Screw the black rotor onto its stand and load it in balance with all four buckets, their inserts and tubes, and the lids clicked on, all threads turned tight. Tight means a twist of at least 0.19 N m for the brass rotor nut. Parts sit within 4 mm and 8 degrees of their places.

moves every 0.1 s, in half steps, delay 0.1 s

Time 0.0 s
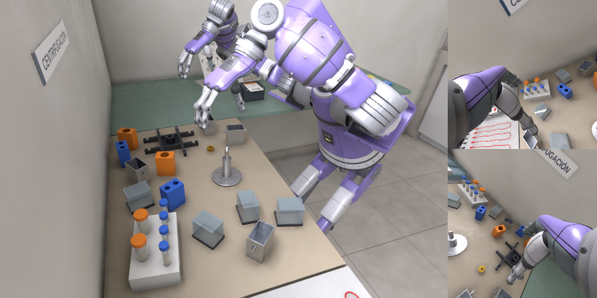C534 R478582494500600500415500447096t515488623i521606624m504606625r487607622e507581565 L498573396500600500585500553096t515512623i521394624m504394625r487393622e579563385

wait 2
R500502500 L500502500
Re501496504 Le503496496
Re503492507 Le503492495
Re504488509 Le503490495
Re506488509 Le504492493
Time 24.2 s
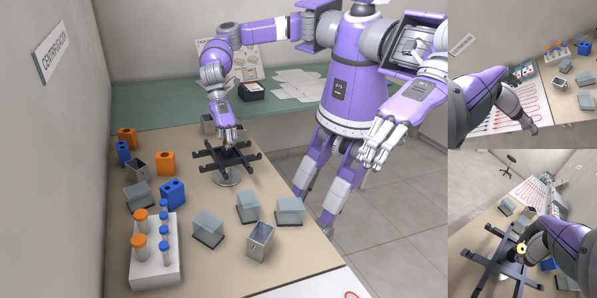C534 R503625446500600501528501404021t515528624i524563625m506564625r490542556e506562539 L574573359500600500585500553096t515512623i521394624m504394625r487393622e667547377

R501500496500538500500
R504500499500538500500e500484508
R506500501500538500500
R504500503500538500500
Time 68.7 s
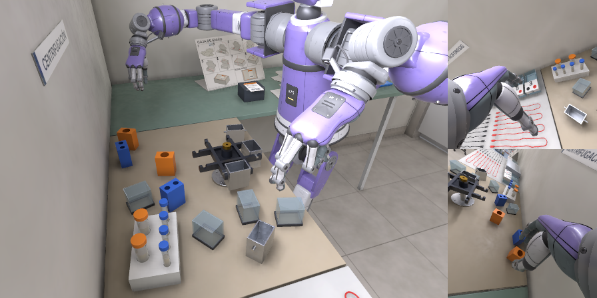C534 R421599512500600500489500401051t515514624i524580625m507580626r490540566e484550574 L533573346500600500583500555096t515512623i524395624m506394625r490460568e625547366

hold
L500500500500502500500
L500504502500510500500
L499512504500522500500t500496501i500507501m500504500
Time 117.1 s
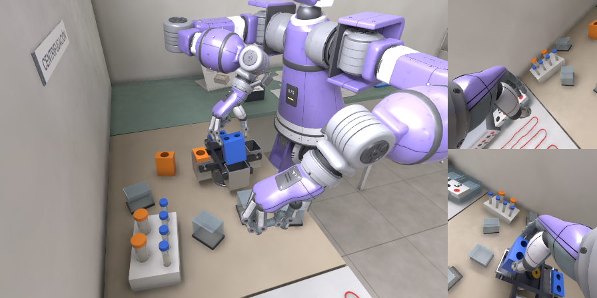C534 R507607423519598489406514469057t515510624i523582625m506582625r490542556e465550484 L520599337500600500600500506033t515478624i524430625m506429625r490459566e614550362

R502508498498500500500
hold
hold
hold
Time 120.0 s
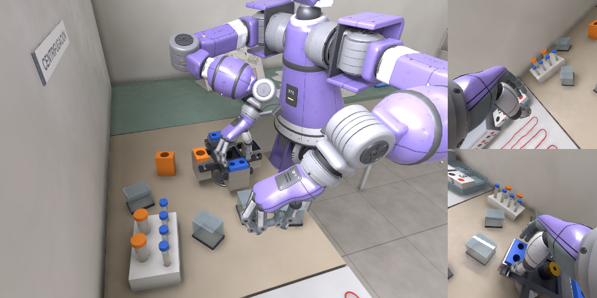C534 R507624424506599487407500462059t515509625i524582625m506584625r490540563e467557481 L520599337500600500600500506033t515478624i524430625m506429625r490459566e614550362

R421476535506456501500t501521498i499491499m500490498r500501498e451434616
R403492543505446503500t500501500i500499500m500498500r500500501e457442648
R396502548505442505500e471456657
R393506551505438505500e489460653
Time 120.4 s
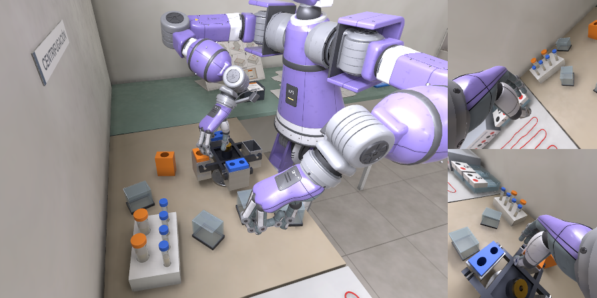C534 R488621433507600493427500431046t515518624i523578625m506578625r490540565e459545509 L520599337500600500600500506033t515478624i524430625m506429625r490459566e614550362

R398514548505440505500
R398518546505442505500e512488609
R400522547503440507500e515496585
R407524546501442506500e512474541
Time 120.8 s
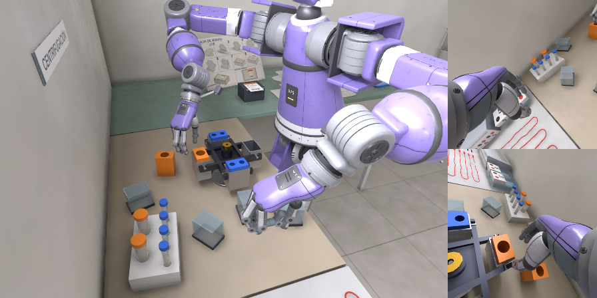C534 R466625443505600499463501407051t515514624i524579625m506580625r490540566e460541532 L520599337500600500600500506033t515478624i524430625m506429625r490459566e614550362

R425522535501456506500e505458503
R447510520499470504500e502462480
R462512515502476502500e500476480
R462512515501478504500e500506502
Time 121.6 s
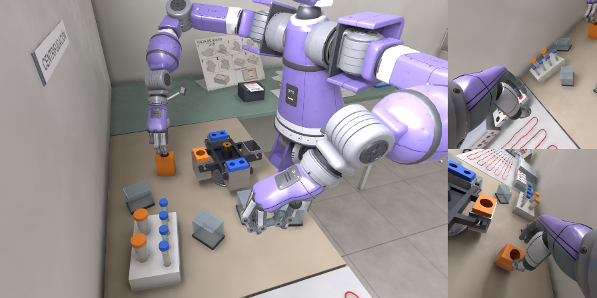C534 R447633452500600500499500400051t515514624i524580625m506580625r490540566e461544535 L520599337500600500600500506033t515478624i524430625m506429625r490459566e614550362

R498514502e499522506
hold
hold
hold
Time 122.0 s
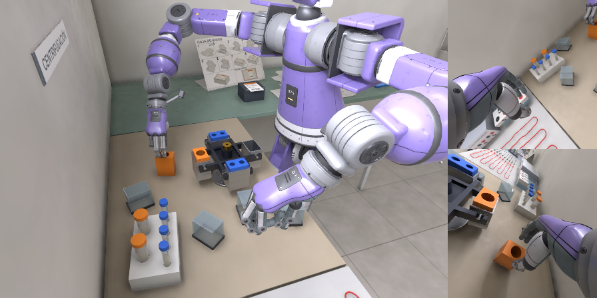C534 R447635452499600500500500400051t515514624i524580625m506580625r490540566e461546536 L520599337500600500600500506033t515478624i524430625m506429625r490459566e614550362

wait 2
R500506498
R500512498500500498500e500516500
R502520498e502526502
R500526500t500502500i500497500m500498500
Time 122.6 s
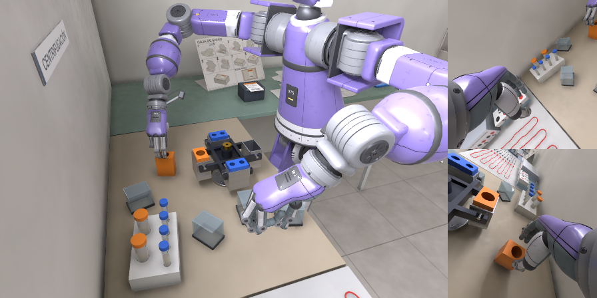C534 R447637452500600500500500400051t515514624i524580625m506580625r490540566e461549536 L520599337500600500600500506033t515478624i524430625m506429625r490459566e614550362

R500524500t500505500i500495500m500496500
R500520500m500496500
R500510500t500504500i500495500m500496500
Rt500504500i500495500m500496500
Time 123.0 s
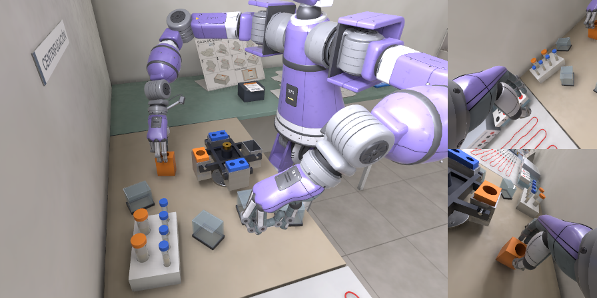C534 R447641452500600500500500400042t515518624i524575625m506576625r490540566e461552535 L520599337500600500600500506033t515478624i524430625m506429625r490459566e614550362

Rt500504500i500495500m500496500
Rt500499500i500501500m500496500
Rt500501500i500499500m500501500
R500498500t500509498i500496499m500498499
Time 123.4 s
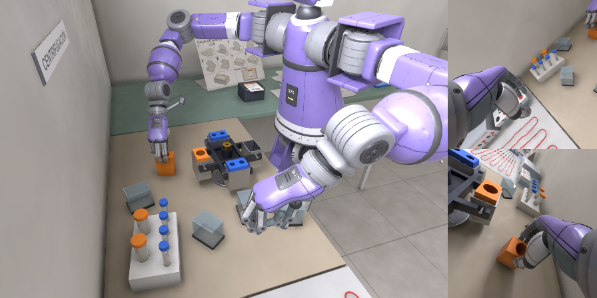C534 R447641452500600500500500400039t515519625i524573625m506572625r490540566e461552535 L520599337500600500600500506033t515478624i524430625m506429625r490459566e614550362

R500494500500498500500t501517496i499492498m500495498r500500497
R504482499500496500500t502521495i499489498m500491498
R510466500500492500500r500500497
R526436501500482502500i499489498m499490498r500500497
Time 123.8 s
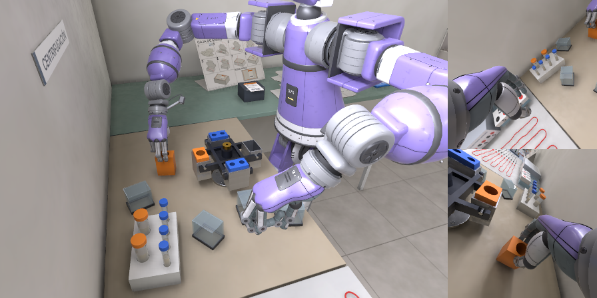C534 R448639452500600500502500400035t515522624i524572625m507572625r490540563e461551537 L520599337500600500600500506033t515478624i524430625m506429625r490459566e614550362

R542412503500470502500m499490497e508464528
R553398501500462502500r500500497
R563396501502456502500
R571410503499450504500m500491497r500501497
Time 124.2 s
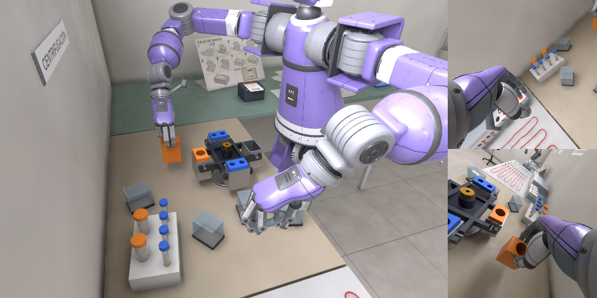C534 R457621452498600500524500403035t515521624i524572625m506572625r490540560e463544543 L520599337500600500600500506033t515478624i524430625m506429625r490459566e614550362

R579426502499442504500
R587448504500438502500e498484489
R593466503500434502500r500501498e494486478
R597476504498430502500e492492472
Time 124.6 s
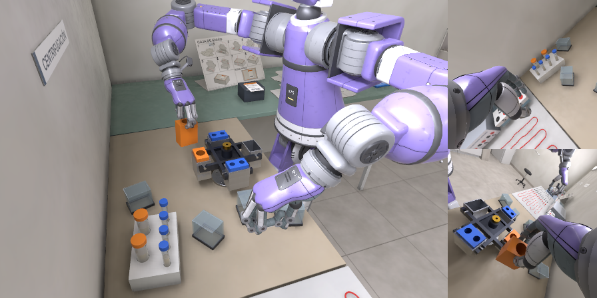C534 R474607453496600498562501421035t515521624i524572625m506572625r490541557e463540542 L520599337500600500600500506033t515478624i524430625m506429625r490459566e614550362

R595482504498430502500e488496461
R595486504496430501500e487498454
R595490504496432501500e487498446
R593494503496434501500e488498438
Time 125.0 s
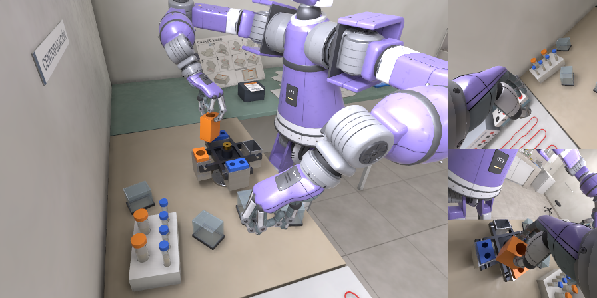C534 R494603454496600492592501461035t515521624i524572625m506572625r490542556e460539533 L520599337500600500600500506033t515478624i524430625m506429625r490459566e614550362

R595502504496432501500e489502426
R589508502496434499500e490504418
R587514504496436499500e494510413
R571520503496448499500e497514424
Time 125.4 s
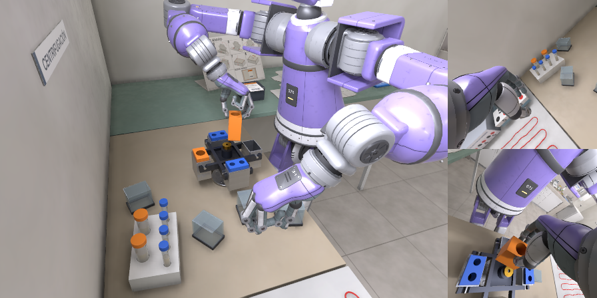C534 R514604454500599488600501510035t515521624i524572625m506572625r490542556e459540516 L520599337500600500600500506033t515478624i524430625m506429625r490459566e614550362

R551522502496462499500e502514443
R526522501498482498500e503514468
R510516500500494498500
R500508500
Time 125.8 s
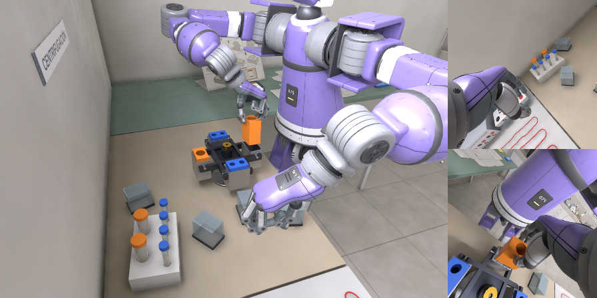C534 R523608455503599487595501533035t515521624i524572625m506572625r490542556e459543507 L520599337500600500600500506033t515478624i524430625m506429625r490459566e614550362

R498502500500500500500
hold
hold
R500510500498502498500
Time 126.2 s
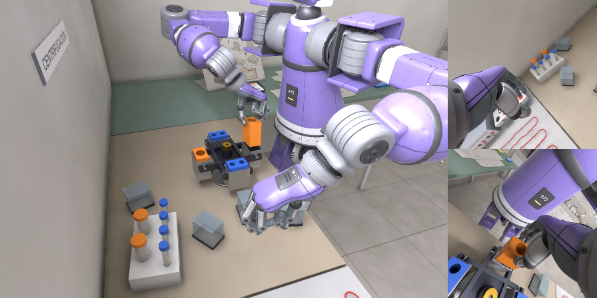C534 R523609455503599487594501533035t515521624i524572625m506572625r490542556e459543507 L520599337500600500600500506033t515478624i524430625m506429625r490459566e614550362

R500520502499502496500
R497518504
R497510504504500499500
R501506494513500505500
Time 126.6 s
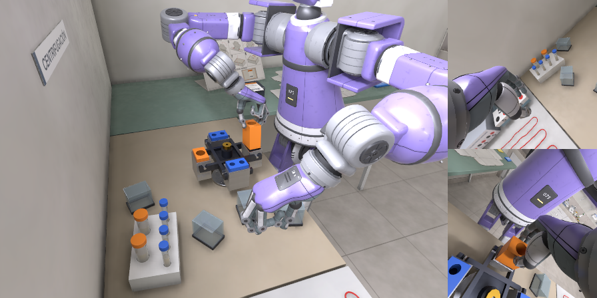C534 R523612455505599487595499532035t516521624i524572625m506572625r490542556e459546508 L520599337500600500600500506033t515478624i524430625m506429625r490459566e614550362

R508510483521500508500
R506522481517500506500
R502532488510500502500e507510467
R501542496
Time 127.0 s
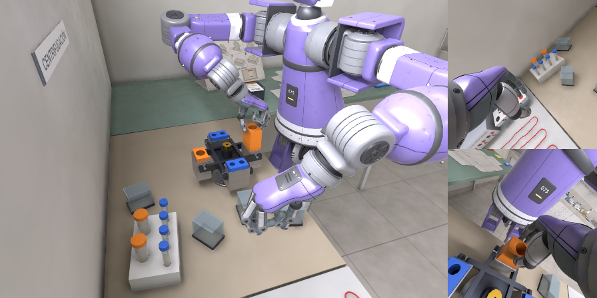C534 R524617453502600499595499532035t516521624i524571625m506572625r490542556e460547498 L520599337500600500600500506033t515478624i524430625m506429625r490459566e614550362

R500546500
R500548502
R500546500500500502500
R500536498
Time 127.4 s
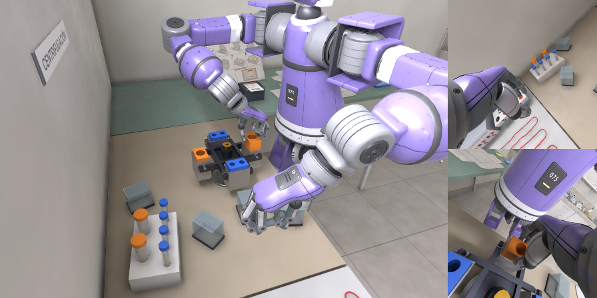C534 R524627453501600499595499532035t516521624i524571625m506572625r490542556e461553497 L520599337500600500600500506033t515478624i524430625m506429625r490459566e614550362

R500524500
hold
R498504500e500496498
R498502500e500494498
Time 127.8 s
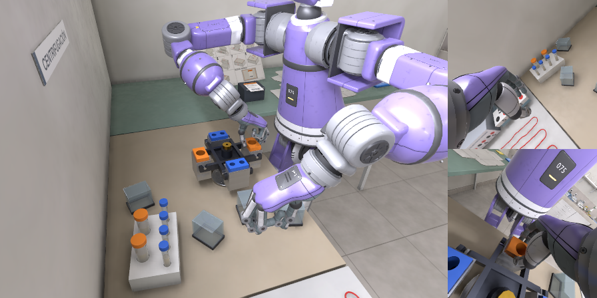C534 R524630453501600499595499532035t516521624i524572625m506572625r490542556e461554496 L520599337500600500600500506033t515478624i524430625m506429625r490459566e614550362

Re500498498
Rt500519496r500501500
hold
hold
Rt500512498i499493499m500494499 L485504503
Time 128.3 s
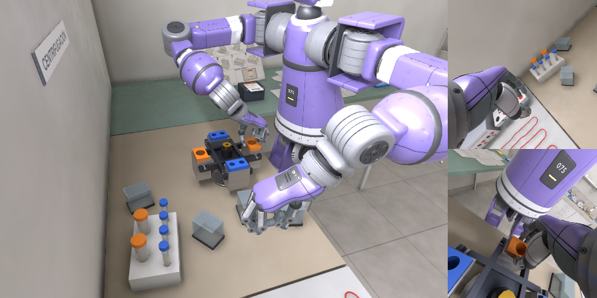C534 R524630453501600499595499532035t515521624i524571625m506572625r490543556e461554496 L520599337500600500600500506033t515478624i524430625m506429625r490459566e614550362

R498500500t500503500i500498500m500499500 L468512508
R498498500t500499500i500501500m500501500 L442522514
R498496500t500499500i500502500m500502500 L423530519
R494486501500502500500t500498500i500502500m500502500 L407536524
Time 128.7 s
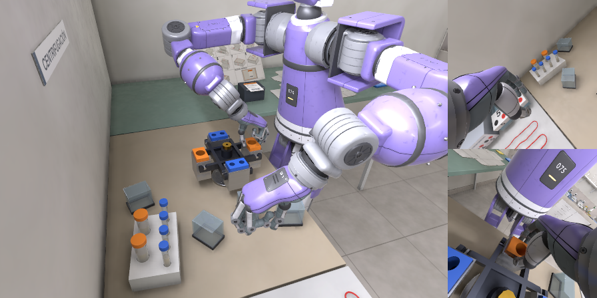C534 R524629453501600499595499532038t515520625i524573626m506573625r490543556e461554496 L511602339500600500600500506033t515478624i524430625m506429625r490459566e604552359

R485472503500506500500t500501500i500499500m500499500 L403536523500502500500
R461454510500518500500t500497500i500503500m500503500 L401538526
R437444518500528500500t500491500i500509500m500509500r500498504e485462581 L403536525
R415452525500538500500t500486500i500515500m500515500r500499505e488464606 L401536526
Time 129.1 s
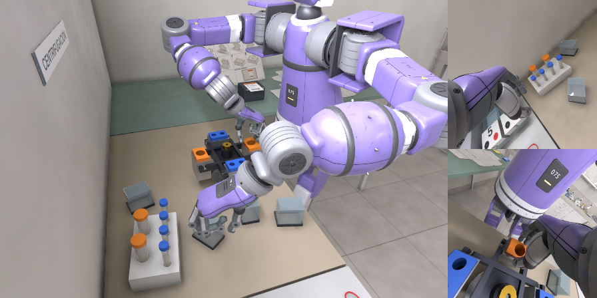C534 R518622454501600499597499523042t515518625i524575626m506575625r490543556e459548506 L491610344500600501600500505033t515478624i524430625m506429625r490459566e585555358

R402468531500546500500t500483500i500518500m500518500r500499505e496478616 L403536525498502500500
R391476534500552500500t500487499r500499506e507488622 L407536524
R390482538502554500500t500492499e515494613 L418538522
R389482540502556500500t500497500r500499504e523494605 L442536514
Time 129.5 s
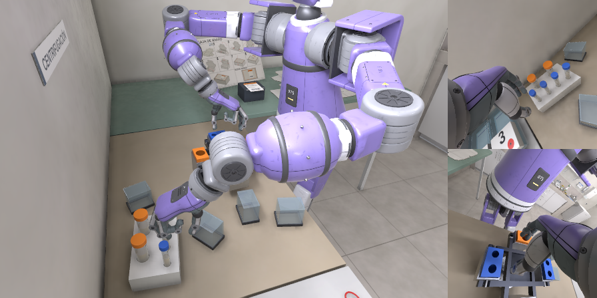C534 R497615460501600499599499489079t515500624i524594626m506594625r490541563e460545531 L471618349501600500600499504033t515478624i524430625m506429625r490459566e565559363

R393484543502556500500m500501500e527498596 L468536508
R395480545500556500500e531498588 L487524501
R398482548500558500500e534500581 L498518502
R399482554502560500500e536502573
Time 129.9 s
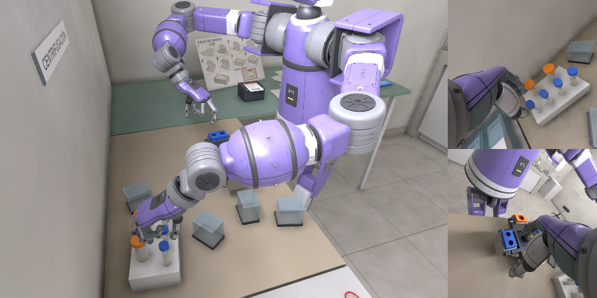C534 R474611469501600499587499450081t515499624i524595626m506595625r490540566e466545550 L465624351501600500600499504033t515478624i524430625m506429625r490459566e560563365

R398478556502562502500e539502569 L500500500
R403482562502562500500e538506561 L500504500
R405480562500562500500e538506555
R406478568500562502500e540504551
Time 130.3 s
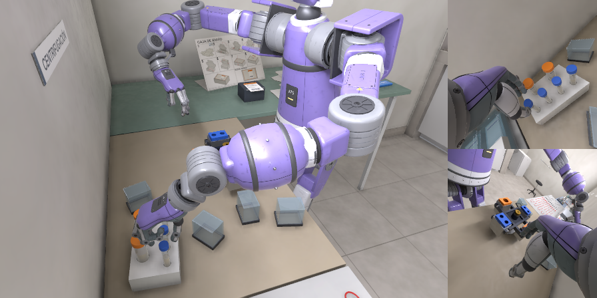C534 R453607482501600499556499417081t515499625i524595626m506595625r490540566e474546564 L465625351501600500600499504033t515478624i524430625m506429625r490459566e560563365

R414482572502562500500
R417478577502564502500
R421482577502564500500
R426480579502564500500
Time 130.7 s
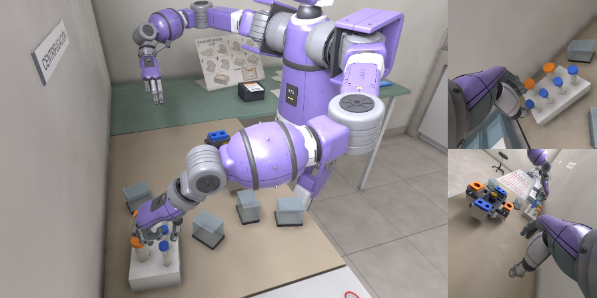C534 R435603497500600500512500401081t515499625i524595626m506595625r490540566e482548572 L465625351501600500600499504033t515478624i524430625m506429625r490459566e560563365

R436480572500558500500
R454486556500544502500
R469490539502528502500
R486496518502512500500
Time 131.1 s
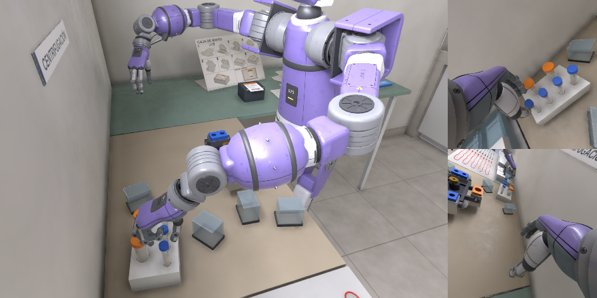C534 R423599511500600500475500403081t515499625i524595626m506595625r490540566e486549577 L465625351501600500600499504033t515478624i524430625m506429625r490459566e560563365

hold
hold
hold
hold
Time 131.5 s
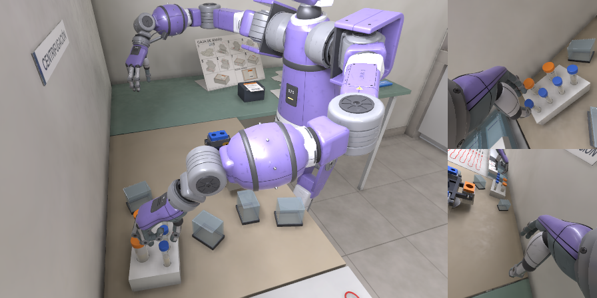C534 R421599512500600500472500404081t515499625i524595626m506595625r490540566e487549577 L465625351501600500600499504033t515478624i524430625m506429625r490459566e560563365

hold
hold
hold
hold
